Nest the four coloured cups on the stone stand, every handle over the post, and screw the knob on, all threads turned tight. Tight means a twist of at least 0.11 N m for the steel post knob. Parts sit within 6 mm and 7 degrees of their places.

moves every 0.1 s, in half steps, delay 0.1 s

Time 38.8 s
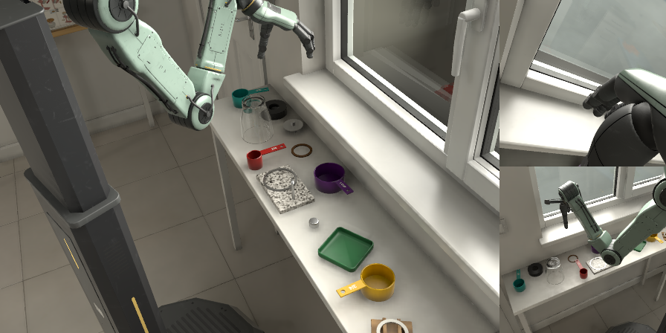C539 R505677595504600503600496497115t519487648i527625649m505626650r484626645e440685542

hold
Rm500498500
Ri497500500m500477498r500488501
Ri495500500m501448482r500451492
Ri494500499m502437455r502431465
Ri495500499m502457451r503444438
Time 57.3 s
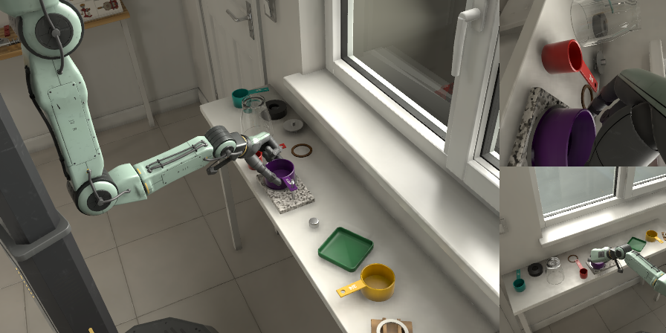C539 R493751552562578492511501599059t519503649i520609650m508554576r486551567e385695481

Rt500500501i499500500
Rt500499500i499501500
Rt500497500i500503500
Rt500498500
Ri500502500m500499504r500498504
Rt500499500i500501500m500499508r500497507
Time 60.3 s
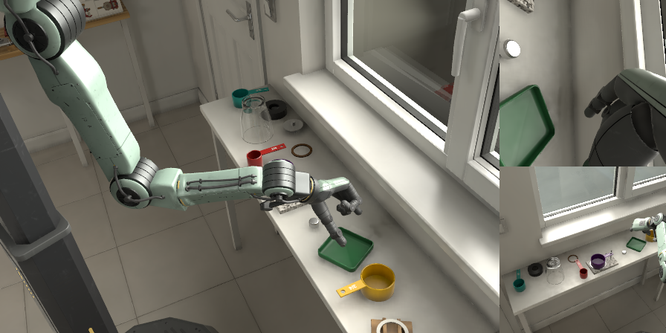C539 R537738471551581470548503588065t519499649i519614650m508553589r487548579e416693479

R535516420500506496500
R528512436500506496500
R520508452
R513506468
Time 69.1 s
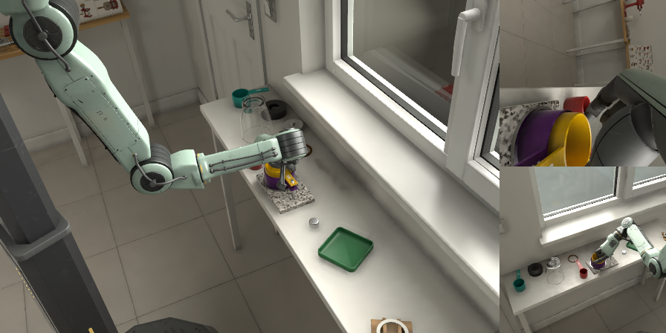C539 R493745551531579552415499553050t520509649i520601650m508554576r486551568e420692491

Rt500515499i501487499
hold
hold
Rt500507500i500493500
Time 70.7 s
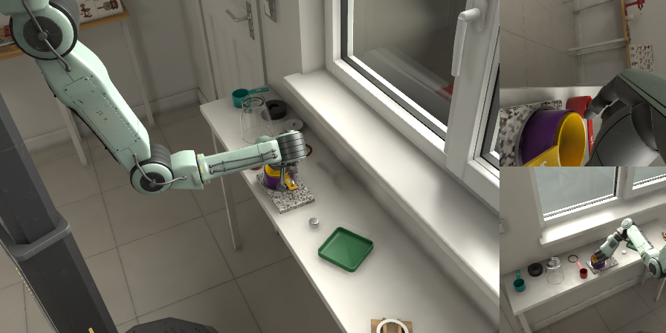C539 R493746551531579552415499553059t519503649i519609650m508553587r487548578e420692491

hold
R500498500
R500494500
R499488503
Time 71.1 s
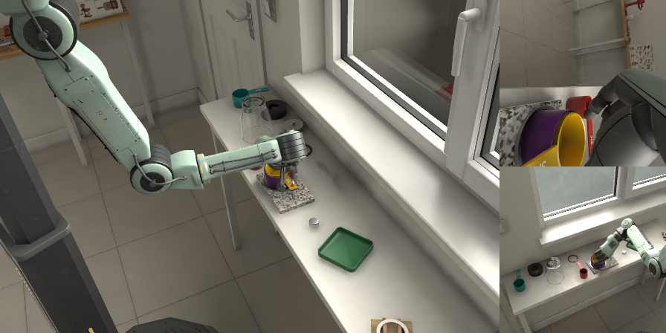C539 R493745551531579552415499553058t519503649i519609650m508552589r487548580e420692491

R500480504
R498468513
R498456527500502500500
R496448547500506500500
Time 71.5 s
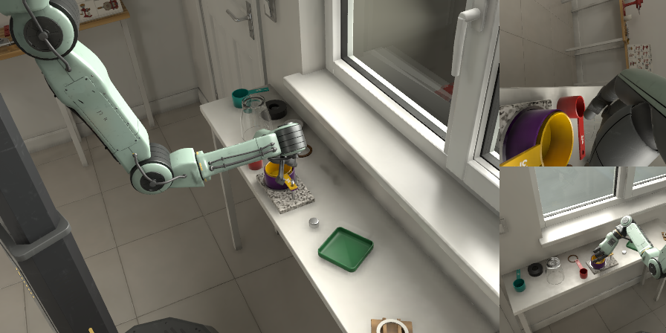C539 R493738554532579552415499553058t519503649i519609650m508552589r487548580e419692492

R492444571501508502500
R490446591503508501500
R489452605502510499500
R487460613502512499500
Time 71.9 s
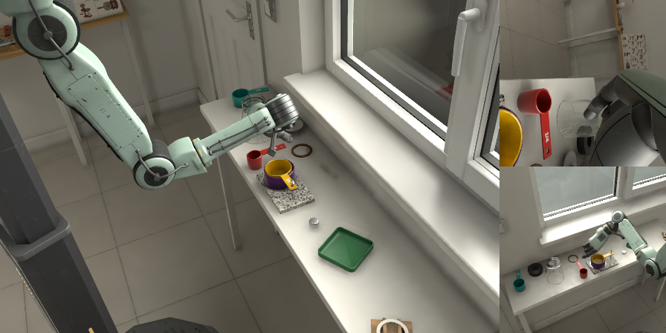C539 R491727573535580549419499559058t519503649i519609650m508552589r487548580e420691497

R486468619504514500500
R484474620504514500500
R484480620503514498500
R485486622503514498500
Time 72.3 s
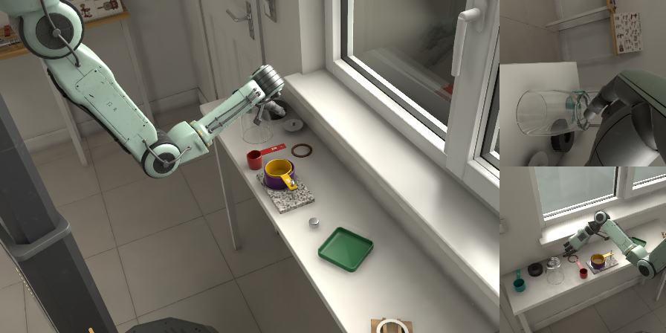C539 R488721599541579546426499568058t519503649i519609650m508552589r487548580e422689506

R484494623503514498500
R482498624503514498500
R481502622501514497500
R480508620501516497500
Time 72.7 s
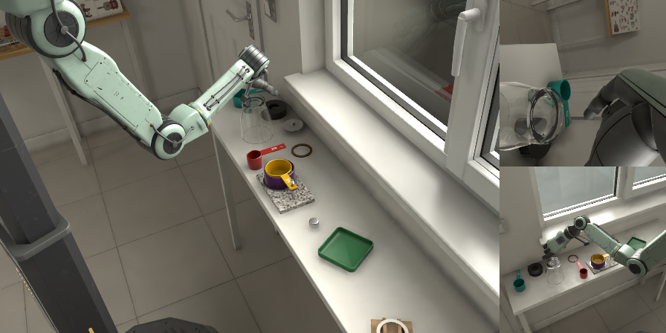C539 R485720626547578541434499575058t519503649i519609650m508552589r487548580e424685519

R481514622503516498500
R481518615503514498500
R482518605501514497500
R483518588501512497500
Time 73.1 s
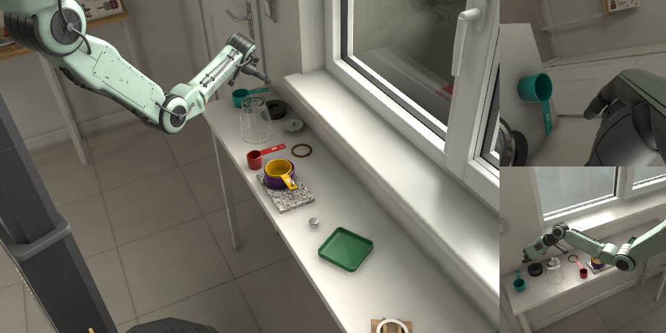C539 R481723652552578536444500583058t519503649i519609650m508552589r487548580e425676536

R487516567501510497500
R492514547
R494508532502504499500
R497506518
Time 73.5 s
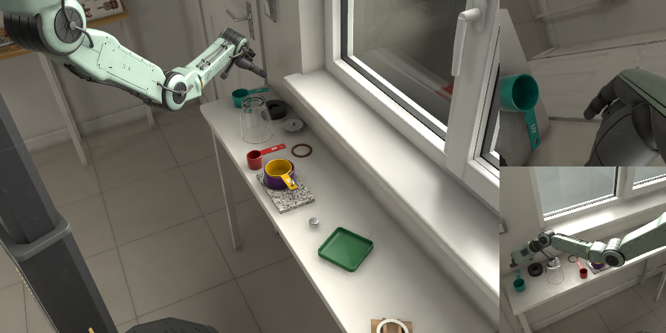C539 R478726664555577533449500586058t519503649i519609650m508552589r487548580e425669546

R500504507
R501502502500500500500
R500502500
hold
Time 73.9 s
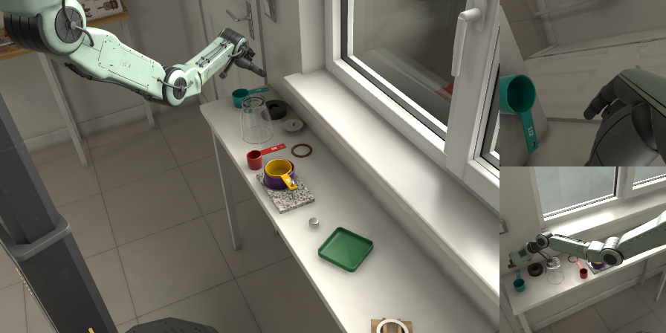C539 R478727665555577533449500586058t519503649i519609650m508552589r487548580e426668547

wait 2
R502504499
R502518499e500518500
R500534500e499538498
R500544500e499546498
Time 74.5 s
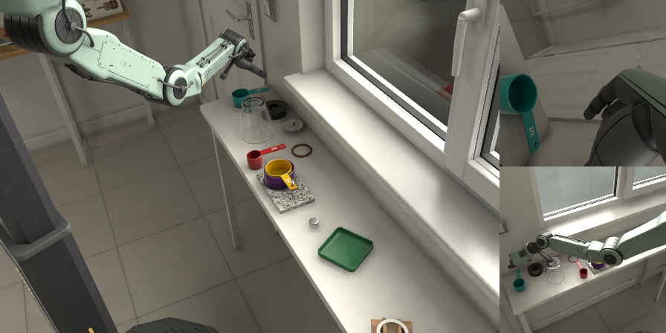C539 R478730665555577532449500586058t519503649i519609650m508552589r487548580e426672547

R500540500e499544498
R500532500e499536498
R500516500e500520500
hold
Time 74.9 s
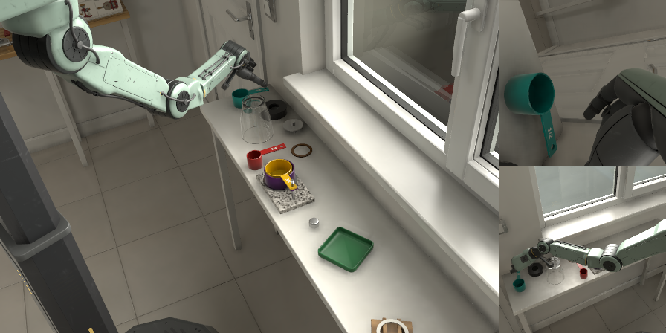C539 R478738665555577533449500586058t519503649i519609650m508552589r487548580e426680547

hold
hold
hold
R494506501t500503500i500497500
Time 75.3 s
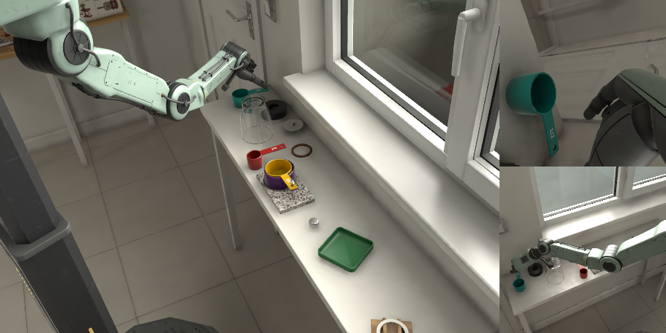C539 R478738665555577533449500586058t519503649i519609650m508552589r487548580e426679547

R484512505i500496500
R475520508t500508501i500491501m500500498r500500498
R465526512t500501500i500498500m500500501r500500501
R455536514502500499500i500502500m500500501r500500501
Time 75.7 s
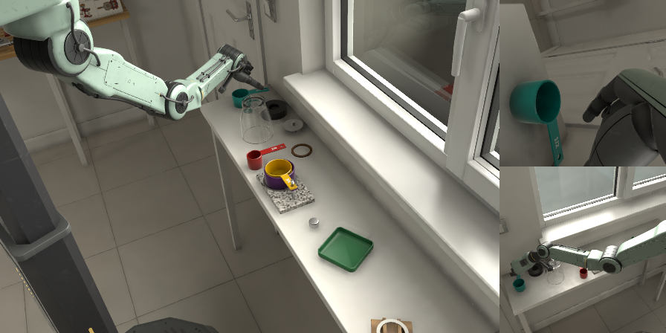C539 R473742667555577532449500586049t519509649i519602650m508552588r487548579e423680548

R450542514
R456540513
R467534508i500501500
R478526502
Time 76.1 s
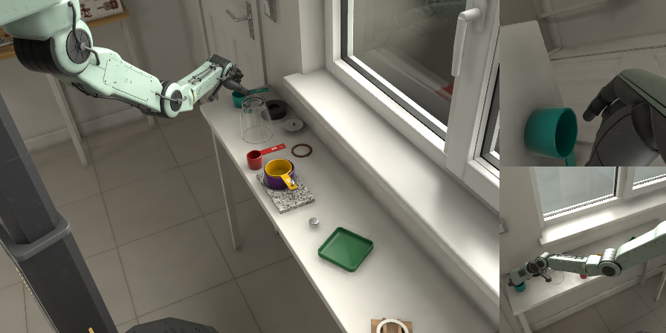C539 R464751669556576533449500586054t519506649i519606650m508552590r486548580e419679550

R487518498
R494510499500500500500
R497506499
hold
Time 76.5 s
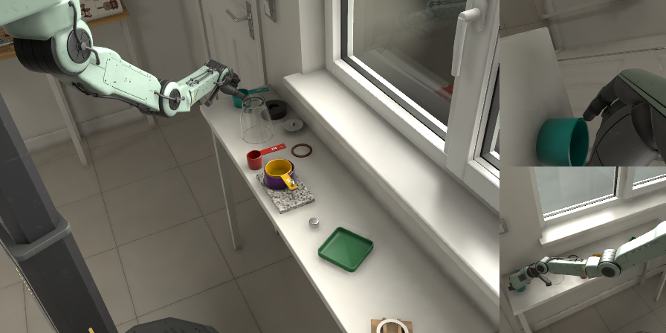C539 R462754669556576533449500586054t519506649i519606650m508552590r486548580e419679551

hold
R500500500
hold
Rt500502500i500499500
Rt500505500i500495500
R501498502498500501500t500509500i500492500
Rt500510500i500490500
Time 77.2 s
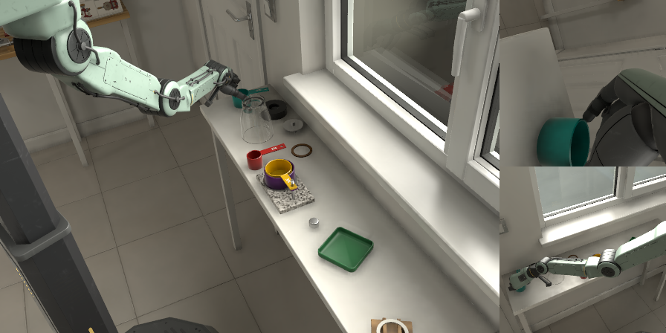C539 R462754669555577532449500586046t519511649i519601650m508552590r486548580e419678551

Rt500502500i500498500
Rt501507500i501492500m500500498r500500498
Rt501515499i502486499m500499496r500500496
Rt501519498i502482498
R502498499m500500496r500500496
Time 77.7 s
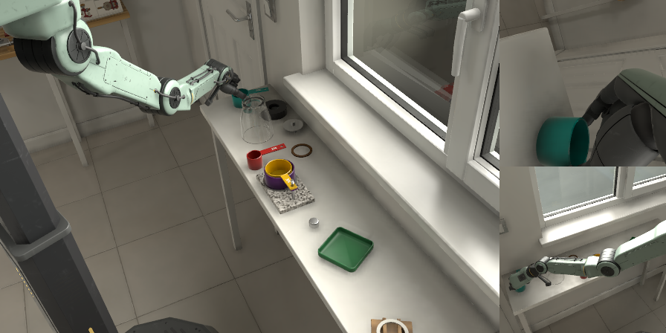C539 R462753669555577532449500586038t520517649i520596650m508552587r487548577e419678551

R502490499t501520497i502480497m500500496r500500497
R499480498t501519497i502481497m500500496r500500497
R501464497t501517498i501483498m500500496r500501497
R500450493500502500500t501516498i501484498m500500496r500501497
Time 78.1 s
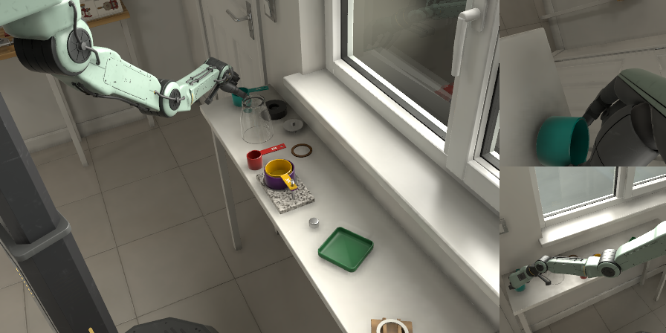C539 R462750669555577532449500586037t519517649i520595650m508552582r487548573e418681549

R503434486500506500500i501485498m500500496r500501497
R505428478500510500500t501515498i502486498m500501497r500501497
R511426468500514500500t501514499i502487499
R512428455499518498500m500502499r500501498
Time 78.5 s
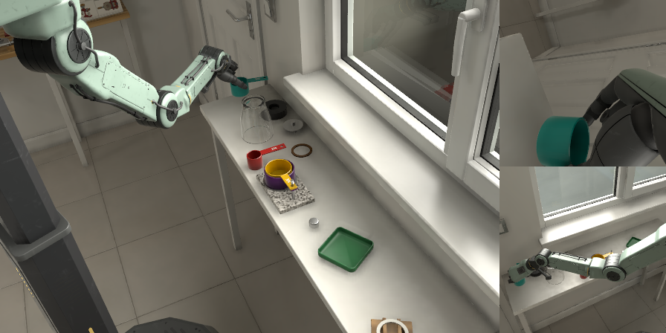C539 R463736665557577530454500589038t520517649i520596650m508553577r486550569e416686542

R514428447499520498500m500501499r500502499
R517430433500524500500t501514498i501486498
R521434419500530500500
R527442406499536498500
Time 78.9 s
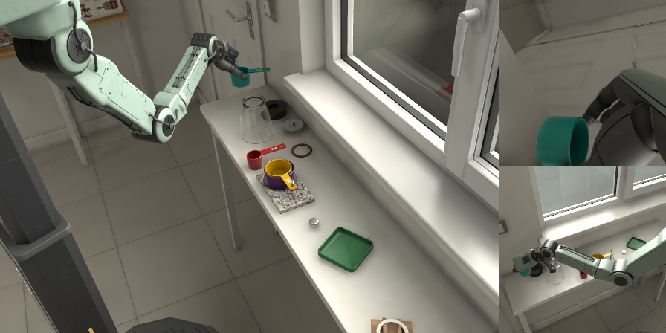C539 R466720651561577520469499595039t520517649i520596650m508554576r486552568e412693533

R529452395499540498500
R531464387497542499500
R532476384497542499500
R534488383497542499500
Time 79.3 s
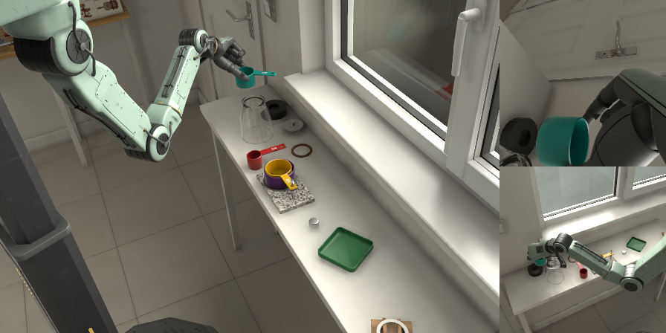C539 R473710627564577502498499600039t520517649i520596650m508554576r486552568e409699522

R534496383497542499500
R535506382497542499500
R535514382499542498500
R534522383496540498500
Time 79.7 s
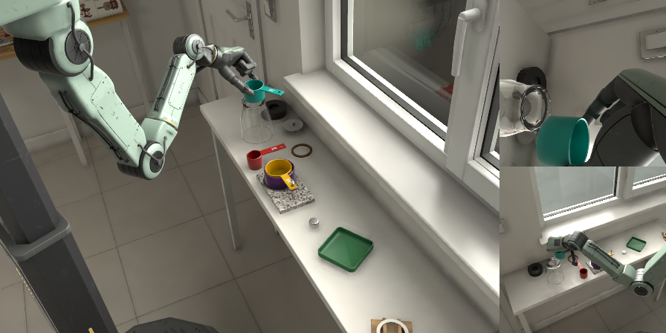C539 R480710600561577482529499596039t520517649i520596650m508554576r486552568e406703510

R534530383497538499500
R533540386497538499500
R534546390497536499500
R530552400497534499500
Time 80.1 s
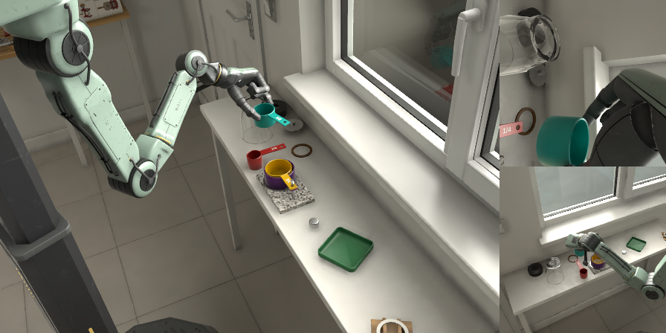C539 R487717574554577465555500584039t520517649i520596650m508554576r486552568e401706499

R525556412497528499500
R520556434499522498500
R516554453499516498500
R508544471497510499500
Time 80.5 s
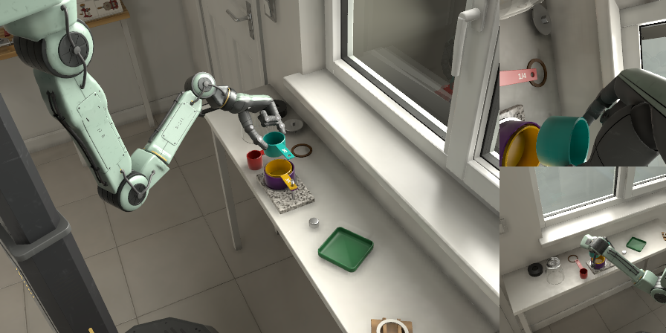C539 R492729556546577455570500571039t520517649i520596650m508554576r486552568e397707491

R503534486
R500522496
R499512498
R500504500
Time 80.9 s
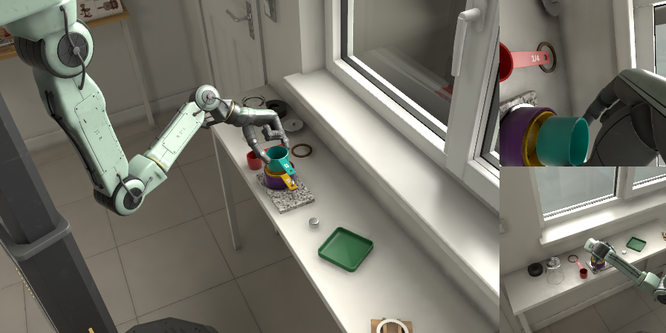C539 R493735552544576453572501569039t520517649i520596650m508554576r486552568e396707490

hold
hold
hold
R500502500
hold
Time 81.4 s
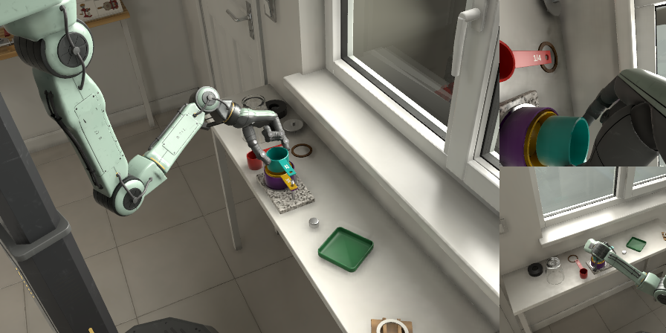C539 R493736552545576453572501569039t520517649i520596650m508554576r486552568e396707490

R501506497499498498500
R502508499
R500510500
R500510500
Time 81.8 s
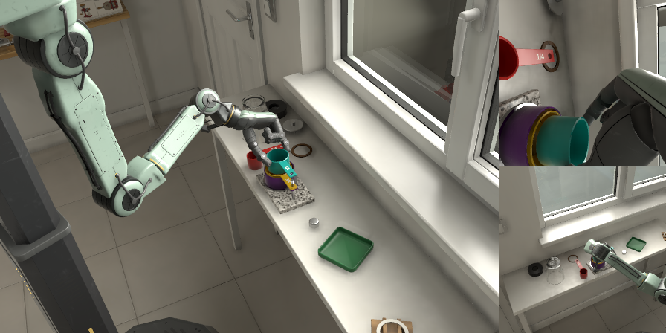C539 R493737552546575453572500570039t520517649i520596650m508554576r486552568e396707489

R500512500
R500510500
R500510500
R500512500
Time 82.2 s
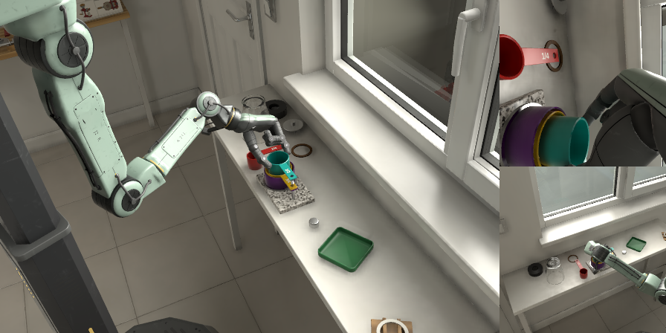C539 R493740552546576453572500570039t520517649i520596650m508554576r486552568e395707489

R500512500
R498510501
R499506498
R501504497502496499500
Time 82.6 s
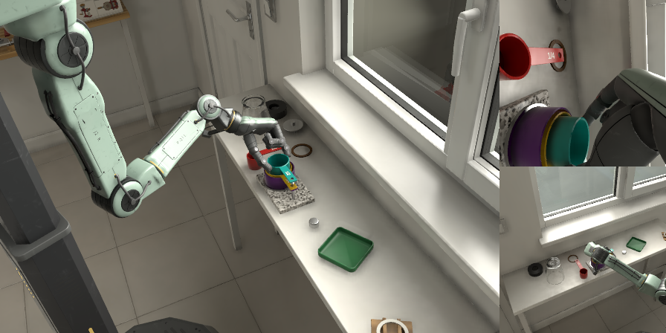C539 R493742552546575453572500570039t520517649i520596650m508554576r486552568e395707489

R502502499502500499500
R500502500500506500500
R499502503500506500500
R499504506
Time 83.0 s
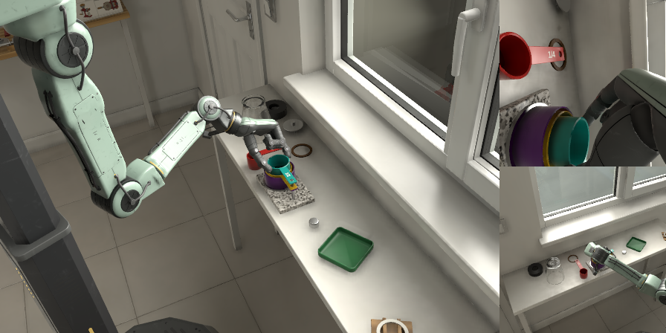C539 R493743552545576452573500568039t520517649i520596650m508554576r486552568e395707489

R498502504500498500500
R498502501500492500500
hold
R500502500500500500500
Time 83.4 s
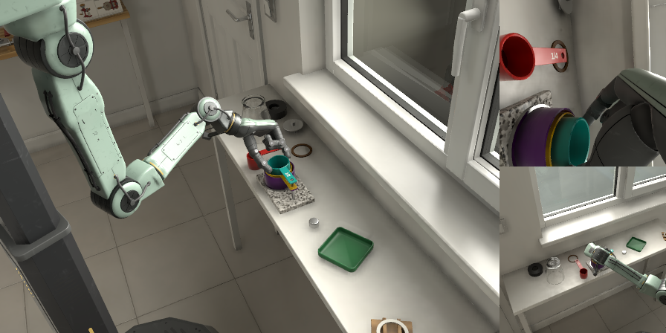C539 R493743552546576454571500571039t520516649i519595650m508554576r486552568e395707488

R500504500
R500506500499502503500
R500506500
R500504500500500500500
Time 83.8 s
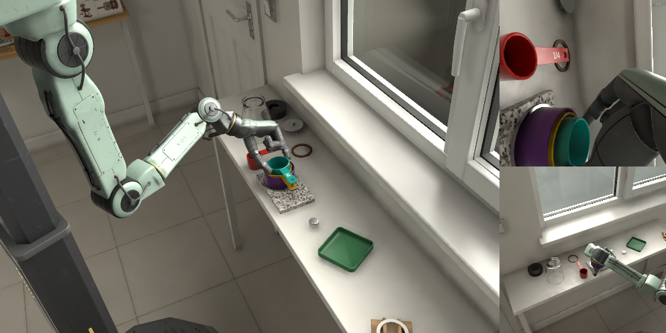C539 R493744552545576453572501570039t519517649i519595650m508554576r486552568e395707489

R500504500
hold
hold
Rt501513499i501488499
Rt500506500i500494500
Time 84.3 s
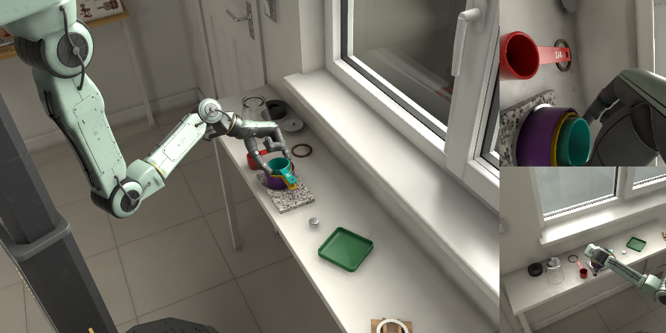C539 R493745552545576453572500570039t519516649i519595650m508554576r486552568e395707488

Rt500499500i500501500
hold
hold
Rt500499500i500501500
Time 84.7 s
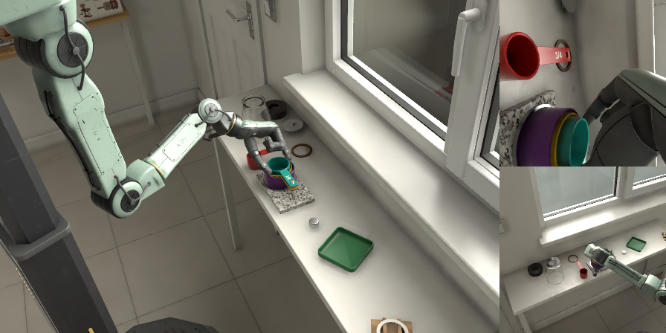C539 R493745552545576453572500570042t519515649i519597650m508554576r486552568e395707488

Rt500498500i500502500
Rt500495500i500505500m500499502r500499502
Rt500496500i500504500m500499507r500498506
Ri500502500m500500507r500499506
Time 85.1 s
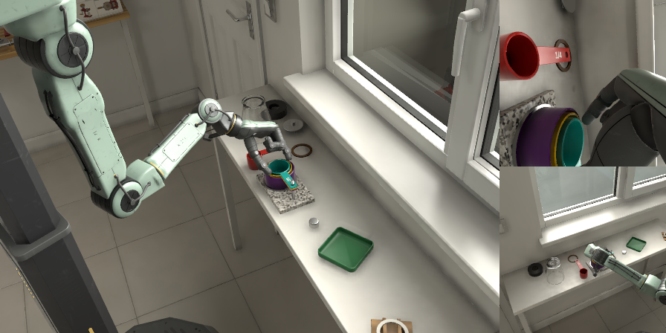C539 R493745552545576453572500570046t519511649i519601650m508553577r486551569e395707488

Rm500500507r500499507
Rm500500507r500499506
Rr500498505
Rm500500503
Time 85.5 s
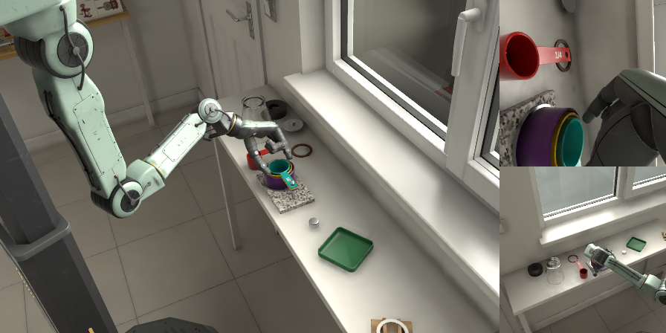C539 R493745552545576453572500570048t520510649i519602650m508553588r487549578e395707488

hold
R500496500
R500492500
R498490501500496500500
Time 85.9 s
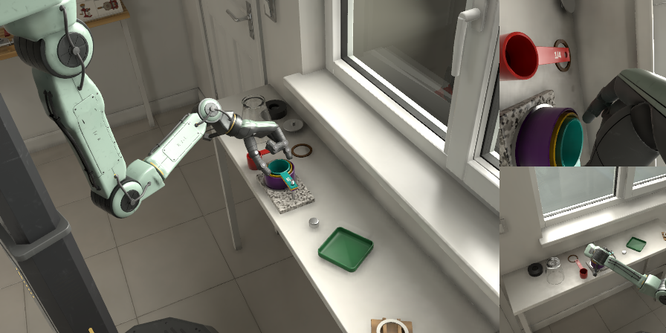C539 R493744552545576453572500570048t520510649i519602650m508553589r487548580e395707488

R499488503500490500500
R498486504501480502500
R495486508501470502500
R496488512501462502500
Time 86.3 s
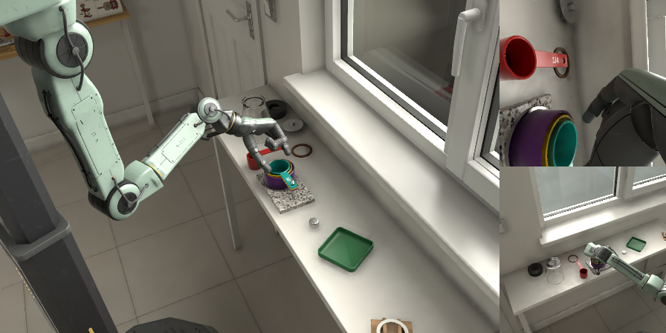C539 R493741554551576461560501580048t520510649i519602650m508553589r487548580e393707486

R496490512502456503500
R496492512502452503500
R497492514501452502500
R498494513501454502500
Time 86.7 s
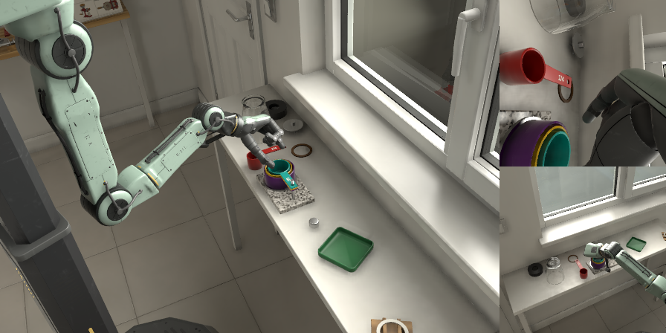C539 R492739558560578481529501596048t520510649i519602650m508553589r487548580e389707483

R498496513501454502500
R499494514501452502500
R499496514500450504500
R498498515500448504500
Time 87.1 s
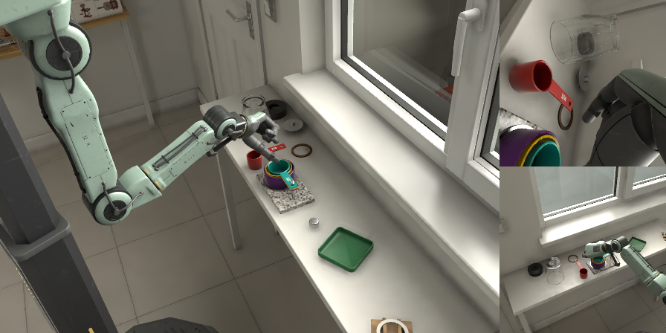C539 R492738562562579504492501600048t520510649i519602650m508553589r487548580e391707485

R498498515499444503500
R501498516499442503500
R501500516499444503500
R501500513499452503500
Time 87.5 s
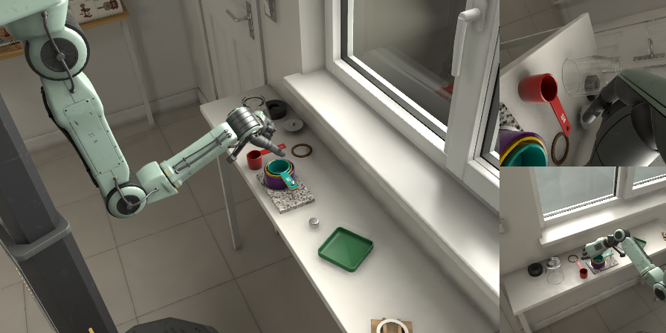C539 R491738566554579529452501587048t520510649i519602650m508553589r487548580e402706490

R501500509499462503500
R500500507499472503500
R500500507499480503500
R500500504498488501500
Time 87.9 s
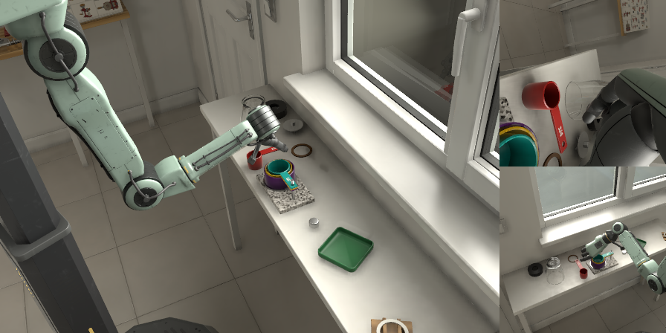C539 R491738569545579541433500574048t520510649i519602650m508553589r487548580e411705493

R500502500498494501500
R500500500
hold
hold
R493504504t500501500i500499500
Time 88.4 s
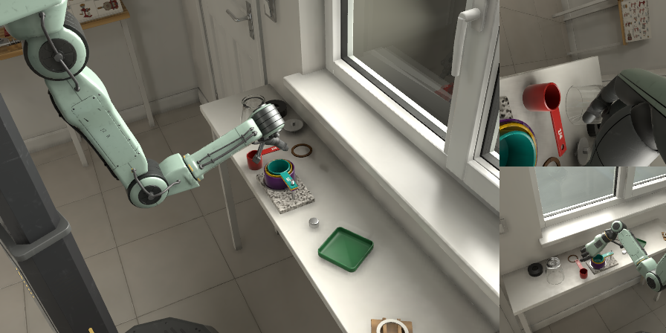C539 R491738569543580542431500572048t520510649i519602650m508553589r487548580e412705494

R485510509t500504500i500496500
R472516515
R461522521t500510500i501490500m500500498r500500498
R452532525t500502500i500499500m500500501r500501500
